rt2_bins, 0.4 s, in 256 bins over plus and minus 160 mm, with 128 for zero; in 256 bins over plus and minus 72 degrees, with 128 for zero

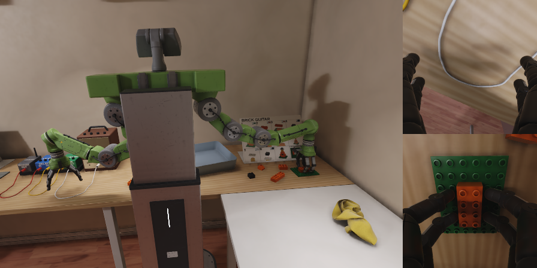R 177 -773 25, 0 1 -100, 100 6 0, 38, tips 18 -27 146, 18 27 146, -18 27 146, -18 -26 146. L 155 566 65, 0 0 -100, 51 -86 0, 126, tips 18 74 147, 18 -74 147, -18 -74 147, -18 74 147. Base. Camera -944 -100 673, 94 -6 -33, -8 -100 -4

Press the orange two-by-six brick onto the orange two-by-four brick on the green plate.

0 127 130 139 128 128 128 161 128 129 128 128 127 129 128 127 129 128 128 129 128 128 128 128 128 128 0 128 128 128 128 128 128 128 128 128 128 128 128 128 128 128
